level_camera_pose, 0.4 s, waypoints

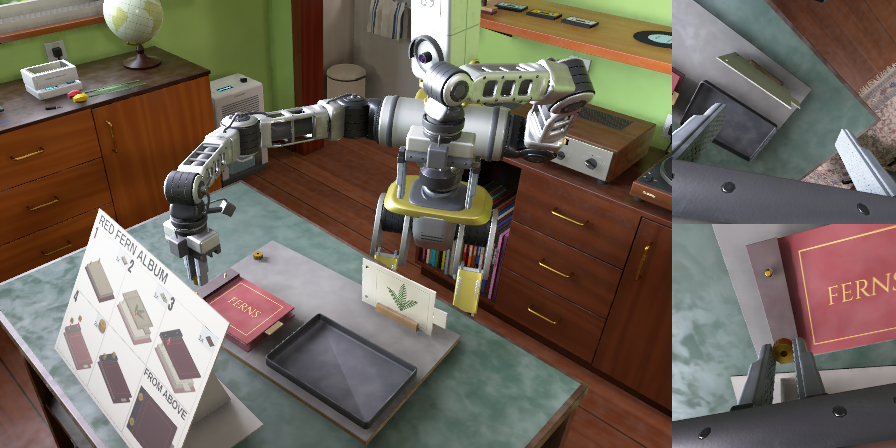R -278 787 978, 0 100 0, 78 0 -62, 19. L 181 567 937, 0 100 0, 96 0 -27, 110. Base. Camera 1718, 0 56 83, 100 -1 0
R431697494500600500578500438019 L545642484500600500596500473110 B500500500

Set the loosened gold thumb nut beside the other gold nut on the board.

R444700518500600500578500438016
